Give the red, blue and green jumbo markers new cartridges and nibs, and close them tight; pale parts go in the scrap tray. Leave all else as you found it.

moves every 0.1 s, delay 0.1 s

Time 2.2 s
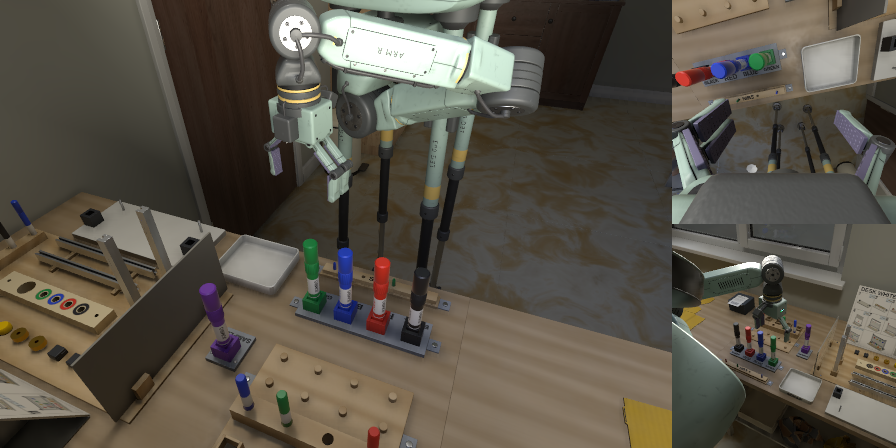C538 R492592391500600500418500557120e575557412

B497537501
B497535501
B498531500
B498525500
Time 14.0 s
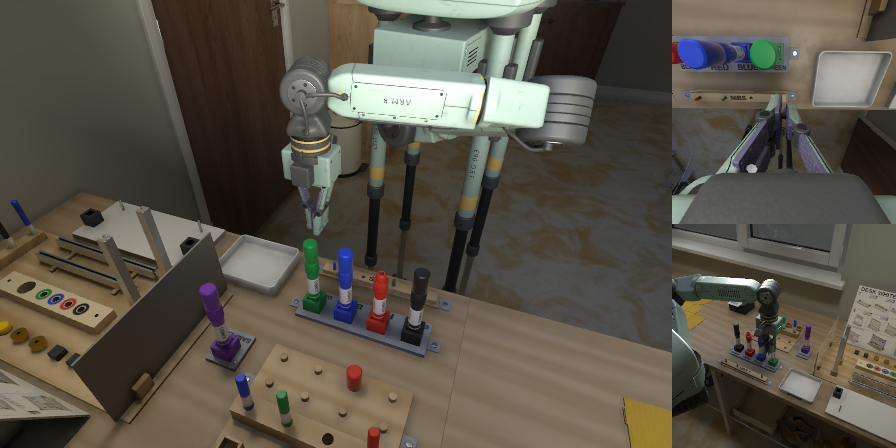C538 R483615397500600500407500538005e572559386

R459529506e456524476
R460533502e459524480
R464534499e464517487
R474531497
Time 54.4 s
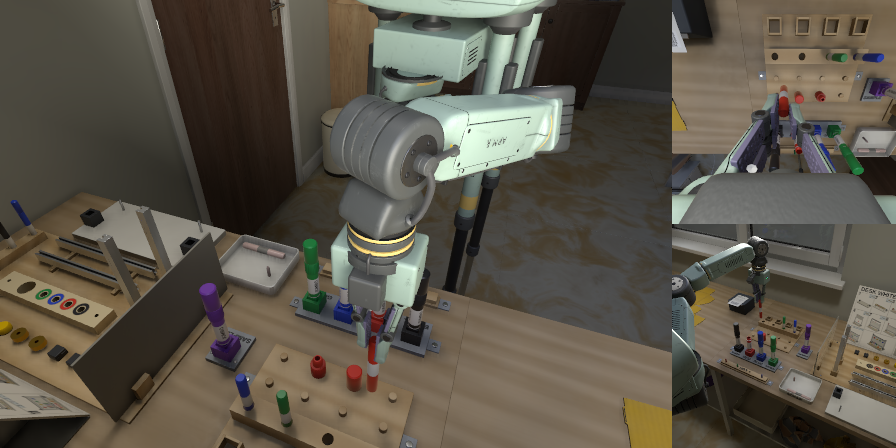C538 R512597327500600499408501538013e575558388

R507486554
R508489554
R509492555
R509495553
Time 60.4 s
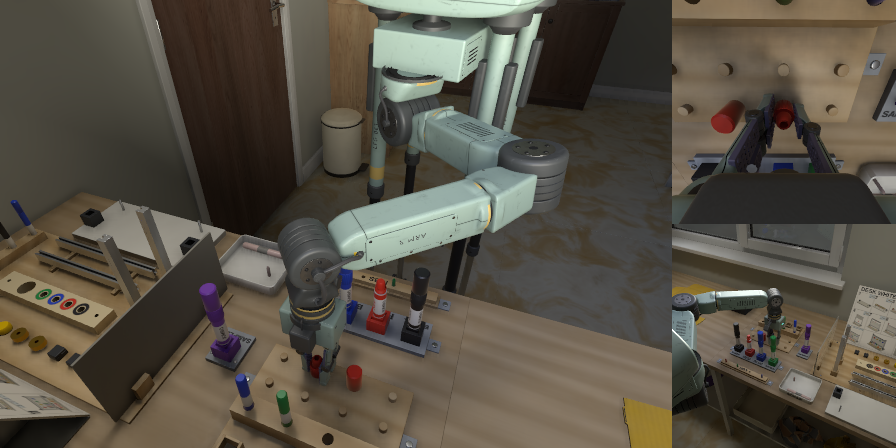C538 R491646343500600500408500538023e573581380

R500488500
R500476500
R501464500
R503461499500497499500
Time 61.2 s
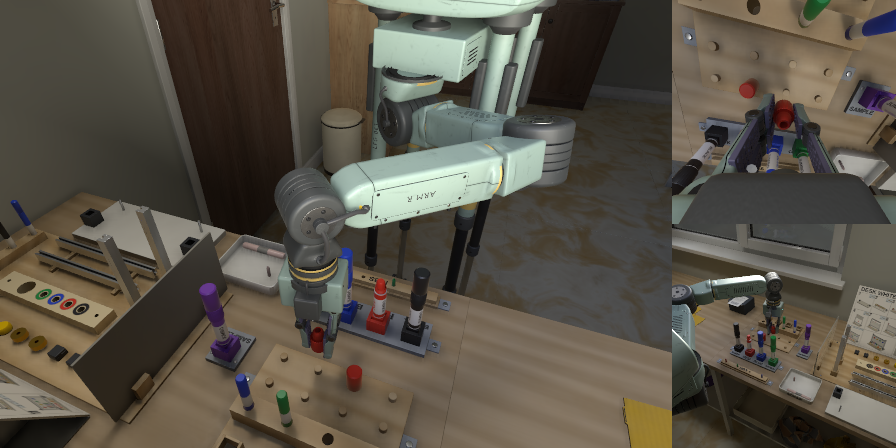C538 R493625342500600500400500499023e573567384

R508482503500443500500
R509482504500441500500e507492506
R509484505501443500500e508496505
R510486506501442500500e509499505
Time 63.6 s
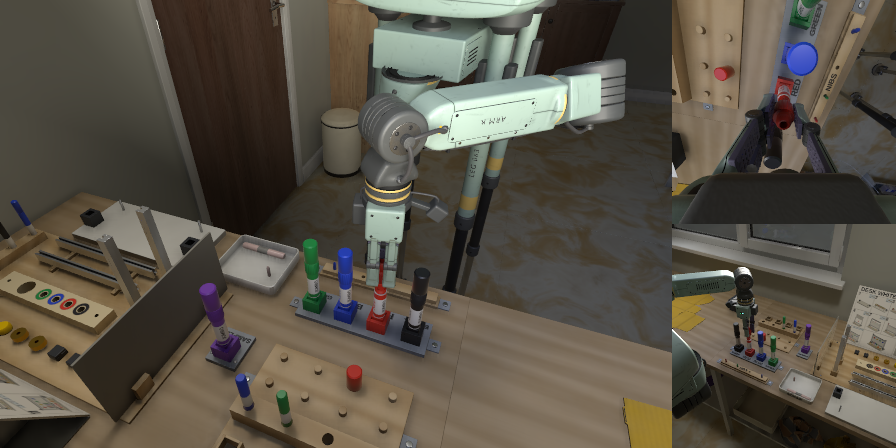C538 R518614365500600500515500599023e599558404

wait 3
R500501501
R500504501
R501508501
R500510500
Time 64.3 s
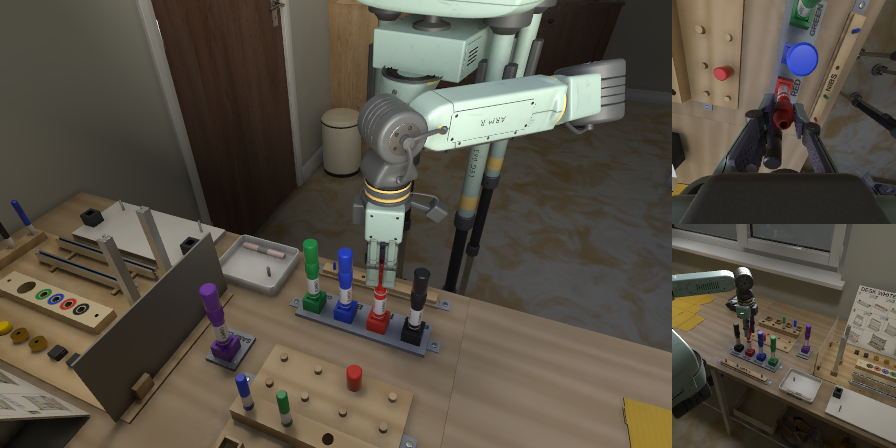C538 R518616366500600500515500599023e599559404

R500512500
R500512500500504500500
R500507499500524500500
R500506499500547500500
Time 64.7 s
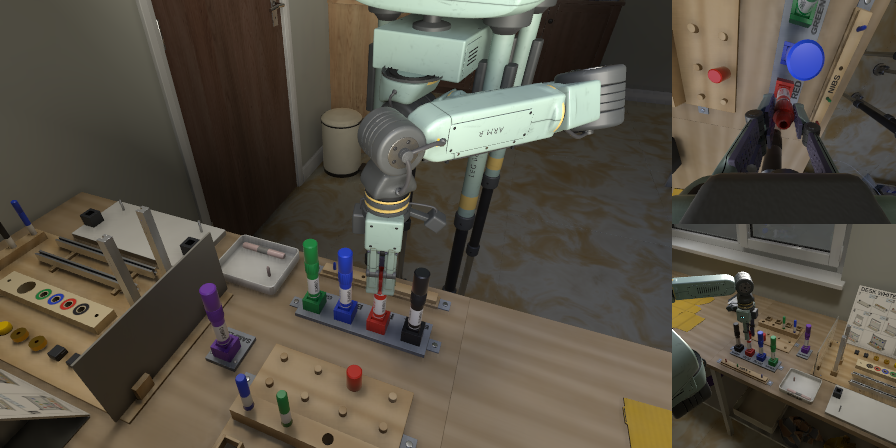C538 R518619366500600500529500596023e600561403

R500506499500558500500
R501506500500561500500
R500505501501561500500e502526492
R500502501500560500500e500524492
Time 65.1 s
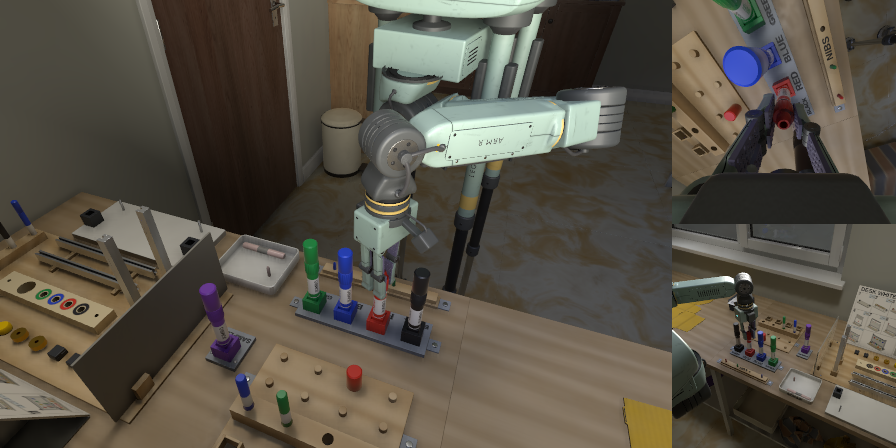C538 R518620365500600500587500549023e600571400

R499502501500559500500e500508497
R498502500500559500500e498501498
R498502500500560500500
R499502499500560500500e500501500
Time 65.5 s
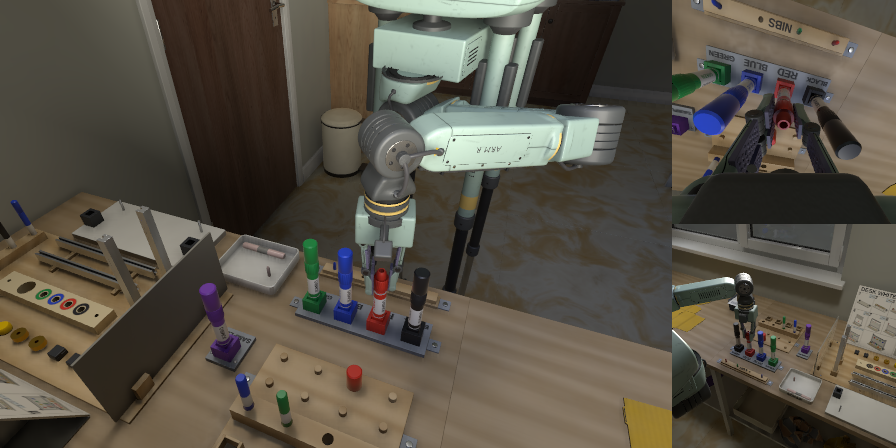C538 R518620365501600500589499455023e600574398

R500502499501561501500
R501502500501559501500e503498503
R500502501500560501500e502499502
R500502502500561501500e502503501
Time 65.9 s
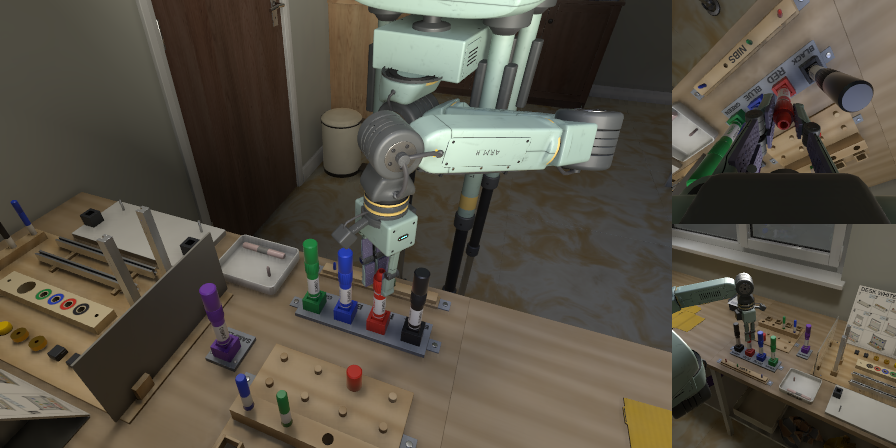C538 R518620365501600500532500405023e600573399

R499502501500560500500e499499500
R498502501501560500500
R499502500501559500500e500500500
R500502500501561500500e501499501
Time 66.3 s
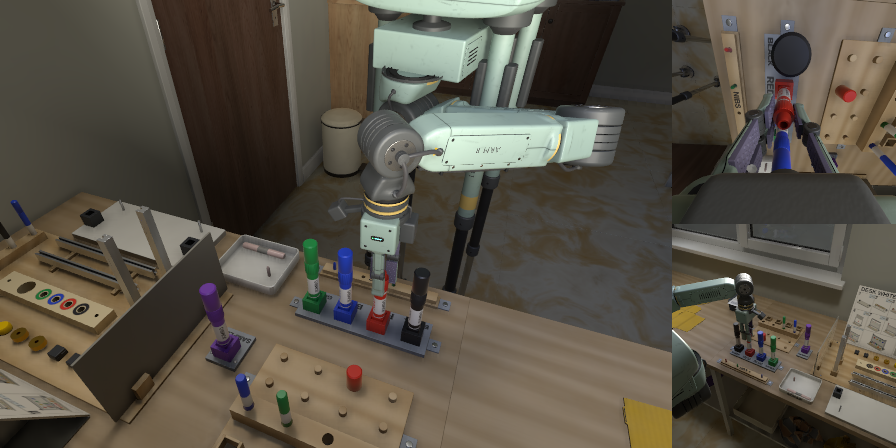C538 R518620366501600500438500421023e600574399

R500502500501561500500e502500501
R500502500500561500500e501499501
R500502500500560500500
R500502500500559500500e501500501
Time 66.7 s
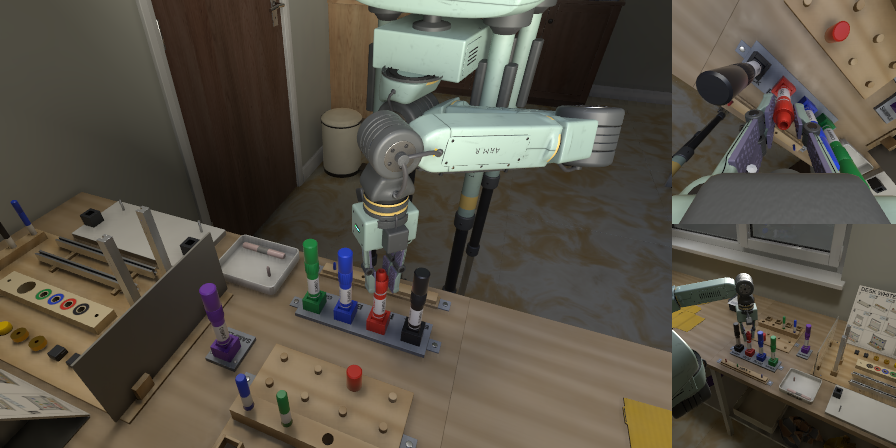C538 R518620366501600500400501498023e600574399

R500502500500561500500e501500501
R500502500500557500510
R500502499500538500509
R500501499500514501500
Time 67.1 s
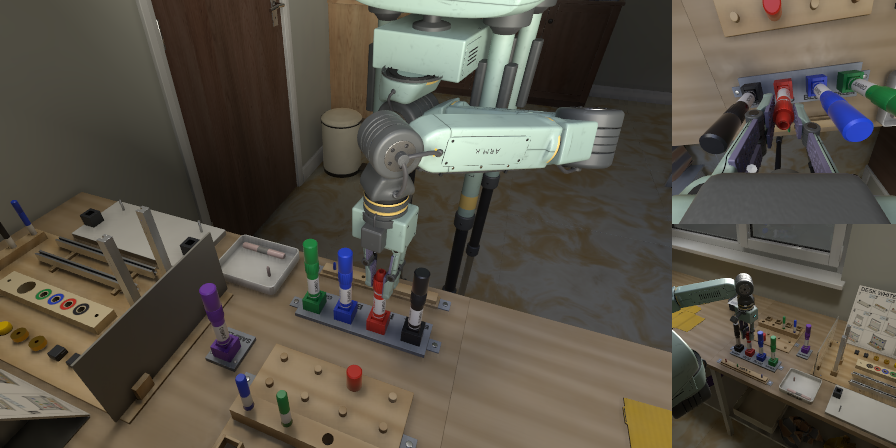C538 R518621366500600500423501564026e600576398

R500499500500481501500
R500499500500455500500
R500500500500443500500
R500500500500440500500e501478508
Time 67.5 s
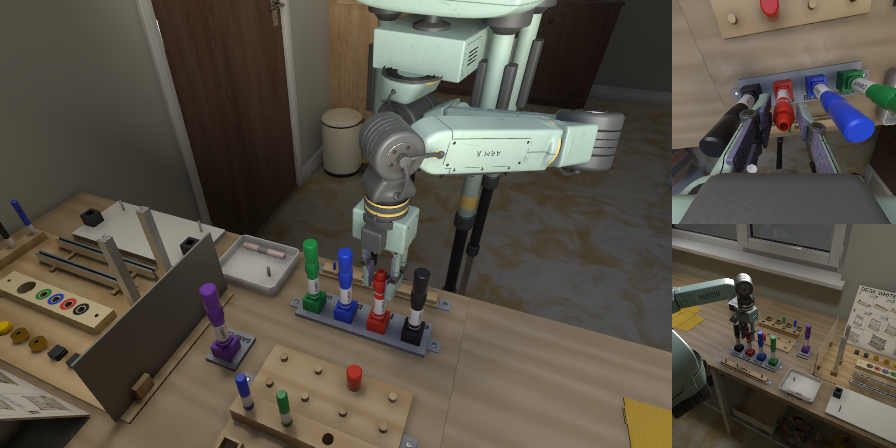C538 R518621365500600500402500522032e600572399

R500500500500439500500
R500500500500440500500
R500500500500440500500
R501500500500441501500e500494503
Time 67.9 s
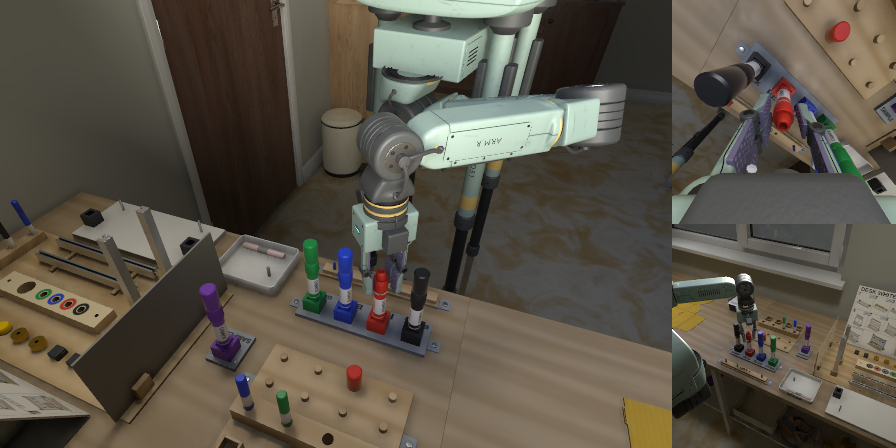C538 R518621365501600500416500447032e600563403

R500499500500441501500e501498502
R500500500500441500500e501503499
R500500500500439500500e499499500
R500500500500440500500e501503499
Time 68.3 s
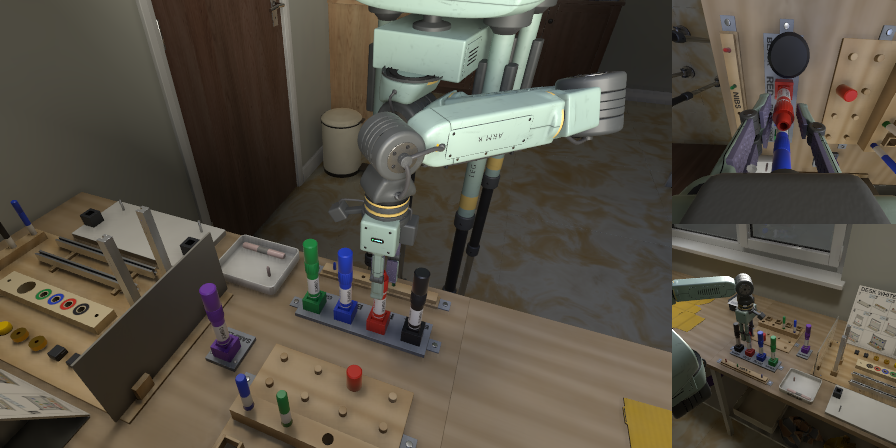C538 R518621365500600500488500401032e600563403

R500500500500441500500
R500500500500441500500e500500500
R500500500500441500500e500499501
R500500500500441500500e501504499
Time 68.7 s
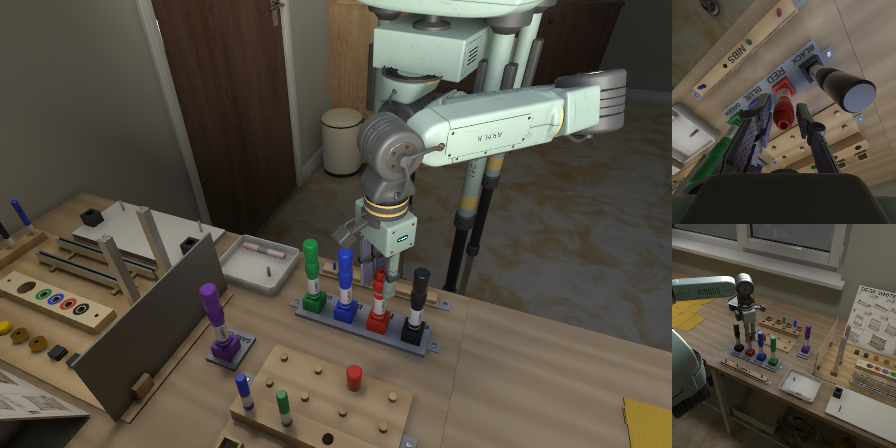C538 R518621366500600500569500428032e600562403

R500500500500441500500
R500500500500441500500e501502500
R501500500500440500500e500500500
R500501500500440500500e500504498
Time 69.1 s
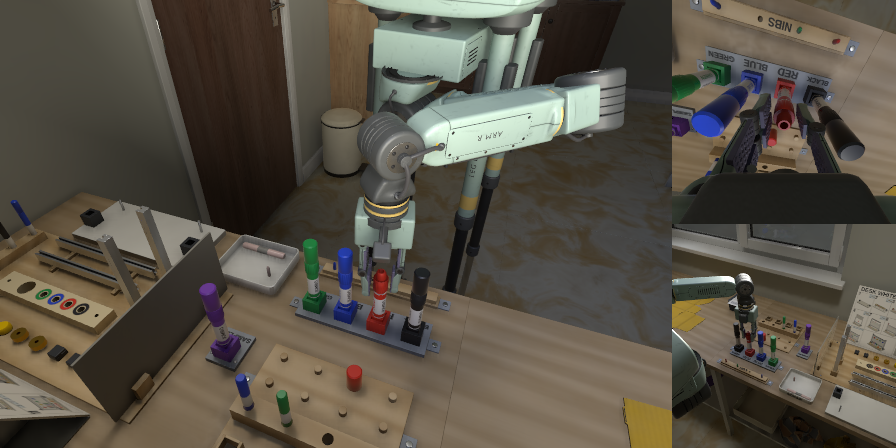C538 R518621365500600500598500517032e600562403

R500500500500440500500e500498501
R500500500500440500500e500503499
R500499500500439500500e500498501
R500500500500444500468
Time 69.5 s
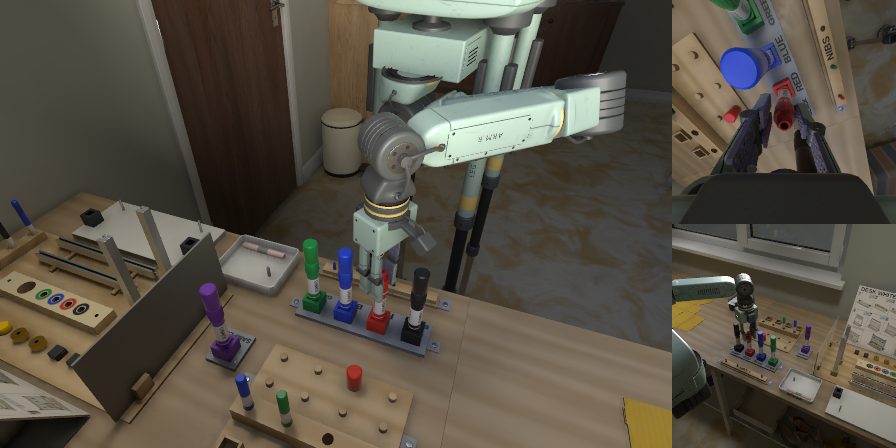C538 R518621365500600500558500581032e600562403

R500500500500462500500
R500500500500483500500
hold
hold
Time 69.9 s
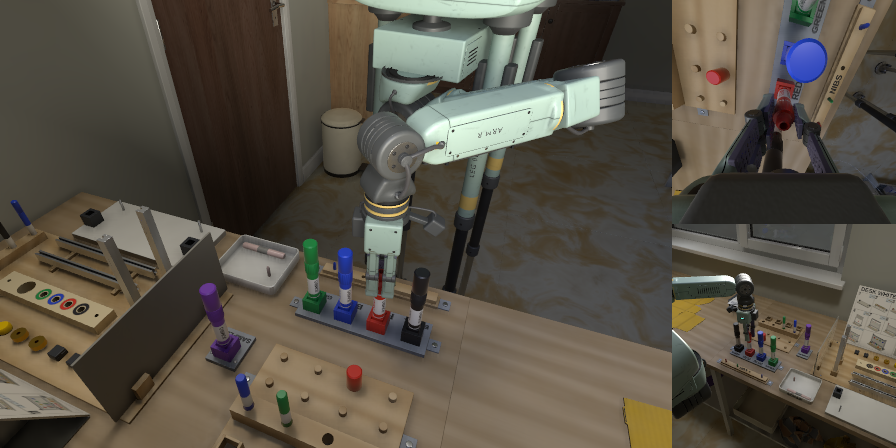C538 R518621365500600500515500599023e599558405

R500500500500500500500
hold
hold
R500500500500525500500
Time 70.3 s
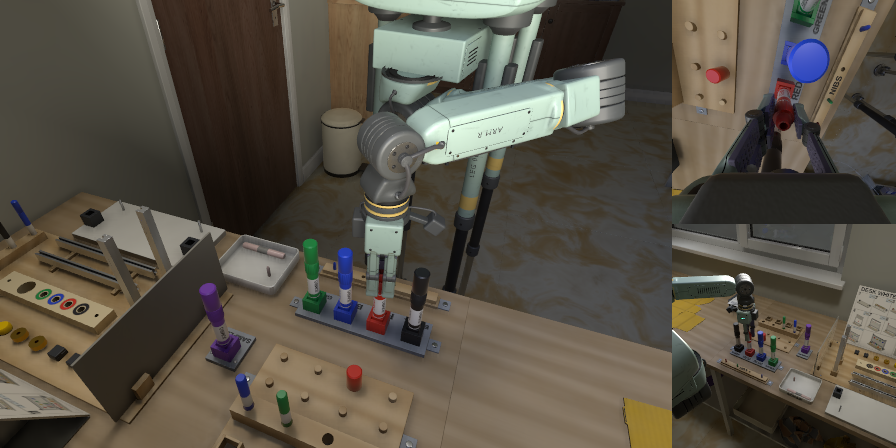C538 R518621365500600500515500599023e599558404

R500499500500549500500
R500499499500559500500
R500499500500559500500e502524491
R500499500500559500500
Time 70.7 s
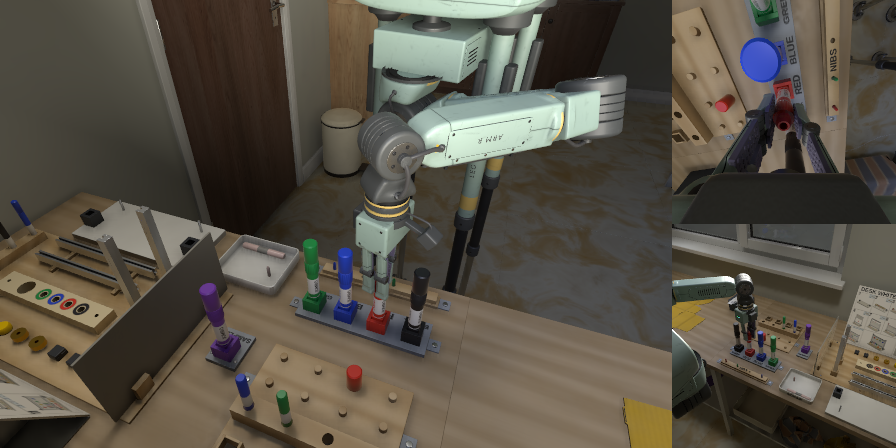C538 R518621365500600500581500559023e600567401

R500499500500560500500
R500499500500560500500
R500499500500560501500e499505498
R500499500500559501500
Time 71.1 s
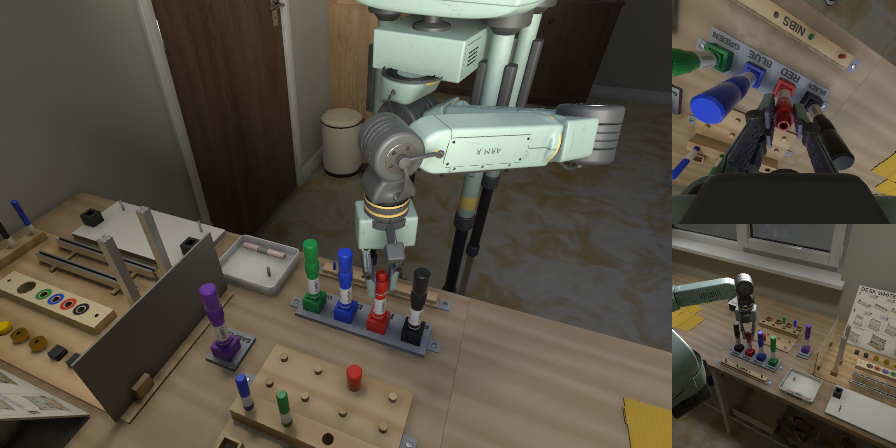C538 R518621365500600500599500486023e600574399

R500499500499560500500e500498501
R499499500500559500500e500496501
R499499500500560500500
R500499500500560501500e501499501
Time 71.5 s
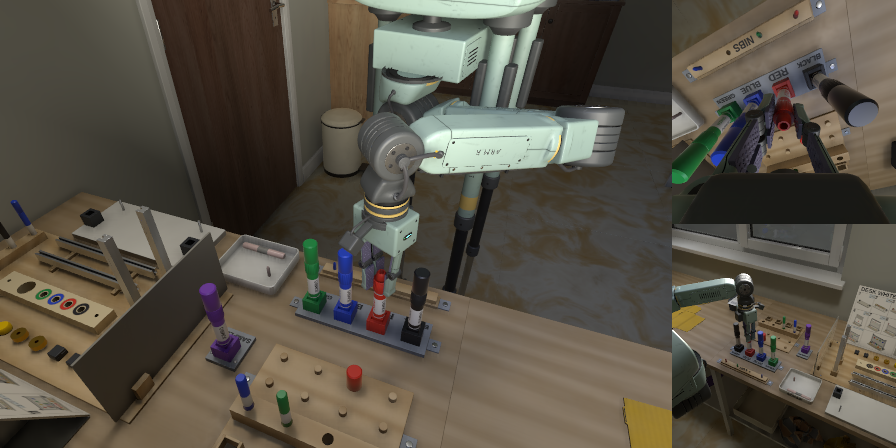C538 R518621365501600500542500409023e600574398

R500499500500559501500
R500499500500560501500e501500501
R499499500500561500500e501498501
R500499500500560500500e500500500
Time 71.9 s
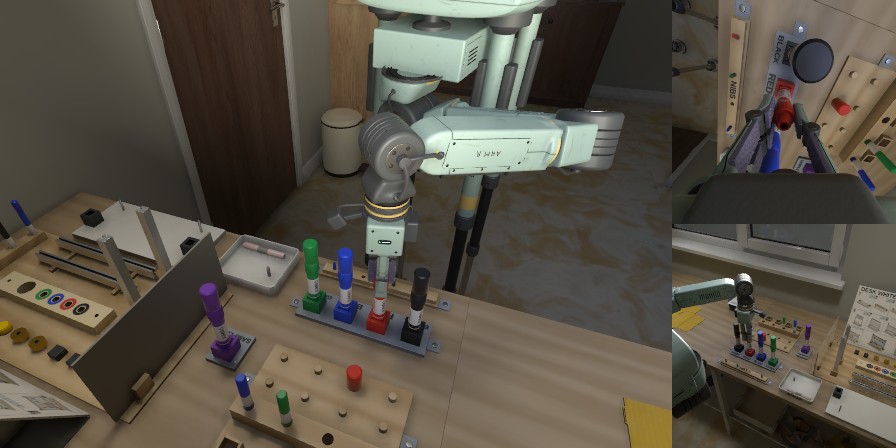C538 R518621365500600500467500406023e600574399

R500499500500560500500e500497501
R500499500500560500500
R500499500500559500500e500500500
R500499500500561500500e500497501
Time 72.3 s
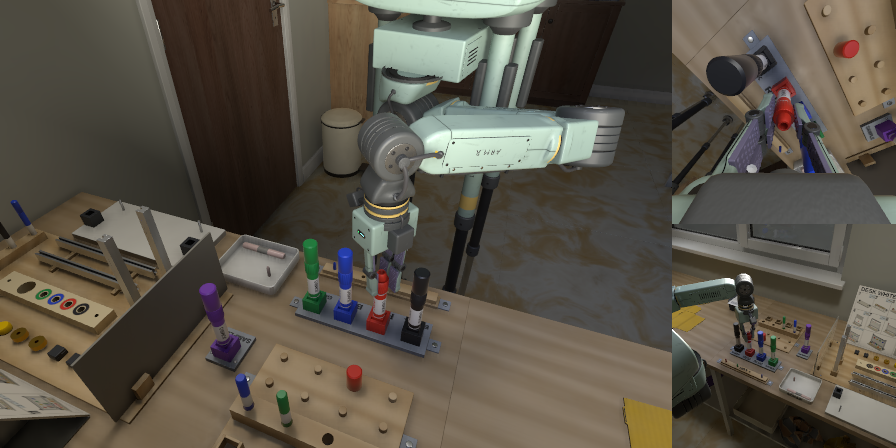C538 R518621365500600500403500476023e600574399

R500499500500560500500
R500499500500559500500e500500500
R500499500500555500510e500496501
R500499500500537500509
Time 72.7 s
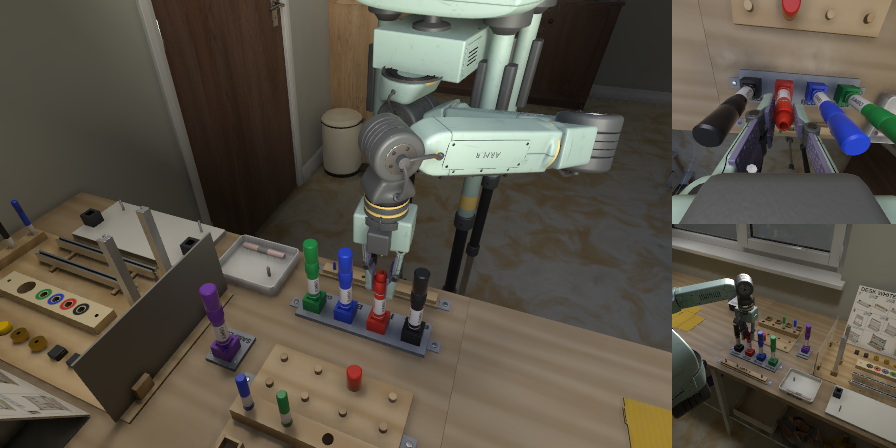C538 R518621365500600500414500550023e600574399

R500499500500514500500
R500499500500481500500
R500499500500454500500
R500499500500442500500
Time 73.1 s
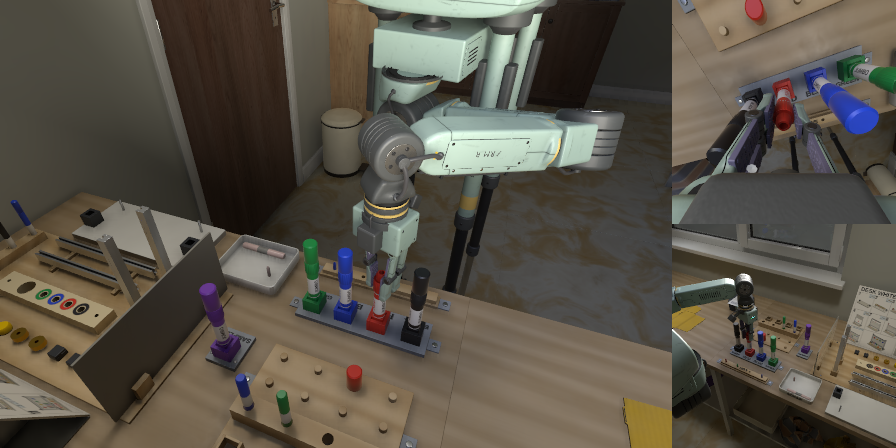C538 R518621365500600500409500542031e600572399

R500500500500440500500
R500500500500441500500e499477509
R500500500500440500500
R500500500500440500500e501492504
